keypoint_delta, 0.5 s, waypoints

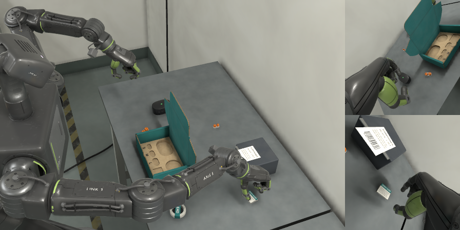R 266 1104 837, 14 96 -23, 86 0 52, 23, tips 16 20 125, 15 73 125, 6 43 74, -10 40 66, -21 39 60. L -179 941 1244, -1 100 0, -100 -1 10, 16, tips 17 -25 107, 17 -69 108, 6 -43 74, -10 -40 66, -21 -39 60. Base. Camera 1165, 0 67 74, 100 0 0

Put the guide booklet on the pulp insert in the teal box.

R501501494503500504496500500t500500500i500500500m500500499r500500499l501500500 L501498494495500501504500500t500500500i500500500m500500500r500500500l501499500 B493531500
